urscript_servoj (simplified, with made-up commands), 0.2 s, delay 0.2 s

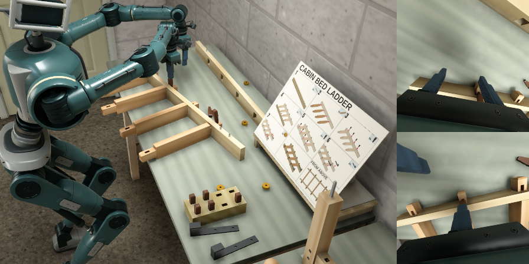R joints 100 -12 -100 51 104 -86 49, 508 109 100, 3 1 -100, 22 -98 -1, 0. L joints 97 28 -92 61 97 -96 -134, 582 212 115, -4 -1 -100, 23 -97 0, 75. Torso joints 270. Base. Camera 69 -1371 964, 28 74 -60, 93 -36 0
right: servoj([1.7507, -0.2022, -1.7398, 0.8964, 1.8202, -1.5016, 0.8578])
right: rq_move(255)
left: servoj([1.6943, 0.4958, -1.6125, 1.0662, 1.6879, -1.6677, -2.3345])
left: rq_move(81)
set_torso([0.270])
set_base([0.000, 0.000, 0.0000])

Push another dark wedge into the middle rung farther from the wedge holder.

right: servoj([1.6822, -0.2103, -1.7703, 0.8885, 1.7960, -1.4666, 0.8547])
left: servoj([1.6945, 0.4869, -1.6122, 1.0454, 1.6895, -1.6718, -2.3460])
set_torso([0.268])
